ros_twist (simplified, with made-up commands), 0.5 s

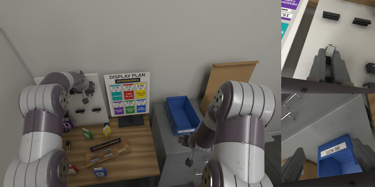R 332 -313 977, 43 -19 -88, 40 92 0, 94. L 659 201 1099, 49 0 -87, 1 100 1, 16. Base. Camera 13 -13 1654, 73 -10 -68, -14 -99 0

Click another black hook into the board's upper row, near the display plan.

right_twist: {linear: {x: 0.005, y: 0.000, z: -0.002}, angular: {x: 0.00, y: 0.00, z: 0.00}}
right_gripper: {position: 0.094}
left_twist: {linear: {x: -0.030, y: 0.001, z: 0.001}, angular: {x: 0.00, y: 0.05, z: 0.00}}
left_gripper: {position: 0.000}
cmd_vel: {linear: {x: 0.001, y: 0.000}, angular: {z: -0.002}}
